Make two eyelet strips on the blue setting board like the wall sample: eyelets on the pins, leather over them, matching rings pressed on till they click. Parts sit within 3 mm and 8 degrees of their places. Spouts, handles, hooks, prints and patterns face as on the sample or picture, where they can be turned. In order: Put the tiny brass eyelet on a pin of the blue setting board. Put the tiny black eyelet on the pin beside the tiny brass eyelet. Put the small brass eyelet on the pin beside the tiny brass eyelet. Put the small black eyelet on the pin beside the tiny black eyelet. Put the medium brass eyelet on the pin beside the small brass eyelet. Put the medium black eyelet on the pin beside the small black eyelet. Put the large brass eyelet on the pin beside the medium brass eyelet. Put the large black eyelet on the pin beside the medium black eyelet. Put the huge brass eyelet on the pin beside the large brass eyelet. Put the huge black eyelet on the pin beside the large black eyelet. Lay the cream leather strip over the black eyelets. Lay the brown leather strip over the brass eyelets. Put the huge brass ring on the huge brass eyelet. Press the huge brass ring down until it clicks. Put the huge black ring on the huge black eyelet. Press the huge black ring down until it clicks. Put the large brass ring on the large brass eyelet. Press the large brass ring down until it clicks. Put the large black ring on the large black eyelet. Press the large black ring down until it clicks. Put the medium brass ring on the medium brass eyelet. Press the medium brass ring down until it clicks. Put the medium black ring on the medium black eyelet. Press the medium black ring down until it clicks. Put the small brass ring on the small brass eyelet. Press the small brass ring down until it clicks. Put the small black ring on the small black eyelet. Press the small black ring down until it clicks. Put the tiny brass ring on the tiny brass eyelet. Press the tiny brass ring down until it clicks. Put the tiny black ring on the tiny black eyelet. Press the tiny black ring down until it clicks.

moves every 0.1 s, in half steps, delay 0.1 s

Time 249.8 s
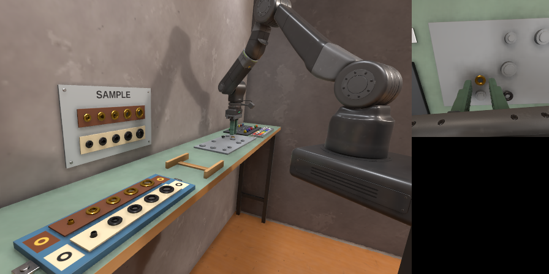C512 R540557522500600500454500411028e559428464

R501510498
R501506498
R501504498
hold
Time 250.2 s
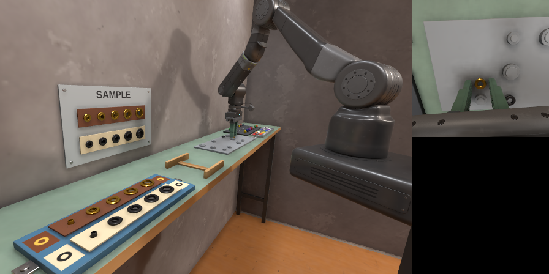C512 R540559522500600500454500411028e559430465

hold
hold
R500498500500500500472
hold
hold
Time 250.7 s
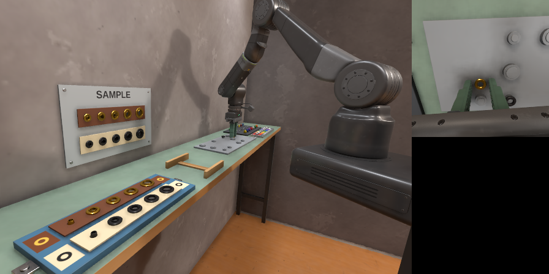C512 R540560522500600500454500411028e559430466

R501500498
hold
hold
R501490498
